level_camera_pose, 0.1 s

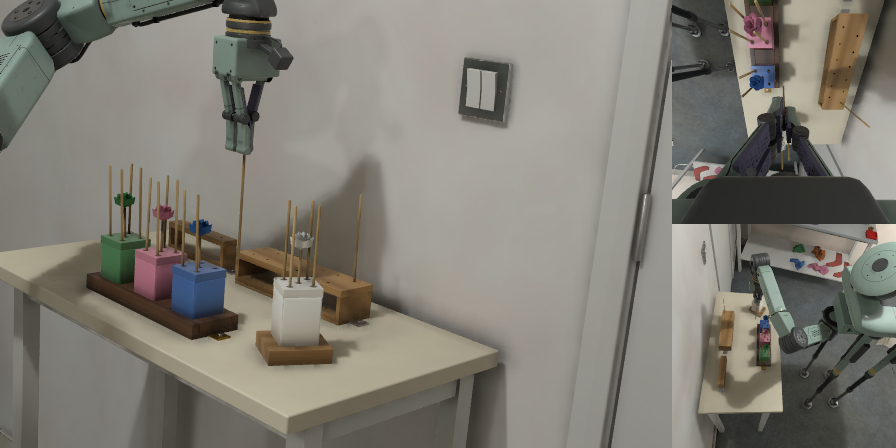R -114 245 1488, 1 100 1, 72 -1 70, 2. Base. Camera 520, 2 23 97, 100 -8 0
R471561622501600501572499570002 B500500500

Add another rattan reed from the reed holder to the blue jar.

R466561618499600501572500570000
